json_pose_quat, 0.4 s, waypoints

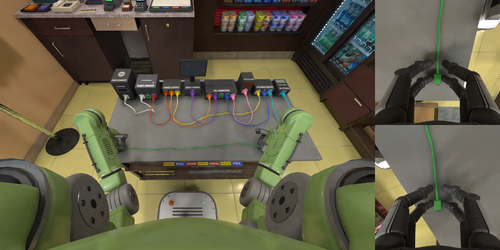R 377 -395 15, 0 -1 -100, 95 -32 0, 15, tips 19 -15 147, 18 16 147, -18 16 147, -18 -16 147. L 374 357 15, 0 1 -100, -100 0 0, 16, tips 18 15 147, 18 -16 147, -18 -16 146, -18 17 146. Base. Head 0 58. Camera 101 0 674, 53 0 -85, 0 -100 0
{"right": {"position": [0.377, -0.395, 0.015], "rotation": [0.002, 0.812, 0.584, -0.001], "gripper": 0.015, "thumb": [0.019, -0.015, 0.147], "index": [0.018, 0.016, 0.147], "middle": [-0.018, 0.016, 0.147], "ring": [-0.018, -0.016, 0.147]}, "left": {"position": [0.374, 0.357, 0.015], "rotation": [0.005, -0.706, 0.708, 0.005], "gripper": 0.016, "thumb": [0.018, 0.015, 0.147], "index": [0.018, -0.016, 0.147], "middle": [-0.018, -0.016, 0.146], "ring": [-0.018, 0.017, 0.146]}, "base": [0.000, 0.000, 0.000], "head": [0.000, 1.012]}

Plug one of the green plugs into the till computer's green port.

{"right": {"position": [0.376, -0.395, 0.014], "rotation": [0.003, 0.812, 0.584, -0.004], "gripper": 0.000, "thumb": [0.019, -0.007, 0.147], "index": [0.018, 0.008, 0.147], "middle": [-0.018, 0.014, 0.146], "ring": [-0.018, -0.014, 0.146]}, "left": {"position": [0.374, 0.356, 0.014], "rotation": [0.005, -0.706, 0.708, 0.006], "gripper": 0.001, "thumb": [0.018, 0.007, 0.147], "index": [0.018, -0.009, 0.147], "middle": [-0.018, -0.016, 0.147], "ring": [-0.018, 0.016, 0.147]}, "head": [-0.003, 1.011]}
